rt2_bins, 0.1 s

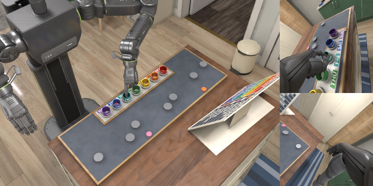R 473 -318 310, 0 0 -100, 100 0 0, 81, tips 13 -10 103, 18 89 104, 3 90 105, -11 90 102, -24 88 86. L 432 157 65, -11 10 -99, -74 66 14, 0, tips 27 -65 79, 24 -92 102, 5 -33 54, -8 -32 49, -18 -32 46. Camera 1142 -370 1106, -48 40 -78, 67 74 -3

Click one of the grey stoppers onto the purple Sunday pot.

0 128 128 128 128 128 128 0 128 128 128 128 128 128 128 128 128 128 128 128 128 128 128 128 128 127 128 128 128 255 128 128 128 128 128 128 128 128 128 128 128 128 128 128 128
